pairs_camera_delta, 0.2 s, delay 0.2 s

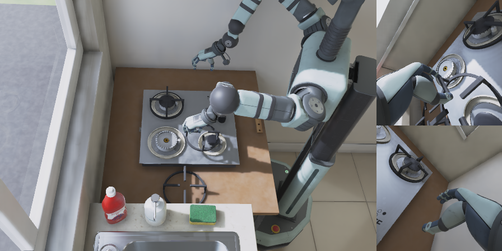R 69 -265 1751, -7 58 81, -99 -15 3, 65, tips 13 1 105, 20 78 105, 5 79 105, -9 34 55. L 18 22 1558, -6 58 81, 100 1 6, 28, tips 13 -12 105, 13 -68 105, 5 -38 52, -8 -36 47. Base. Camera 1429, 6 -58 -81

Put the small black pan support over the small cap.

R: position x=+1 y=+0 z=+0 rotation rx=+0.0 ry=-0.1 rz=-0.1 grip=+1 thumb thumb_x=+0 thumb_y=+0 thumb_z=+0 index index_x=+0 index_y=+0 index_z=+0 middle middle_x=+0 middle_y=+0 middle_z=+0 ring ring_x=+0 ring_y=+0 ring_z=+0 | L: position x=+45 y=+0 z=+15 rotation rx=+0.1 ry=+0.2 rz=-0.5 grip=-15 thumb thumb_x=+2 thumb_y=-22 thumb_z=-5 index index_x=+2 index_y=+22 index_z=-4 middle middle_x=+0 middle_y=+0 middle_z=+0 ring ring_x=+0 ring_y=+0 ring_z=+0 | base forward=+0 left=+0 turn_left=+0.0
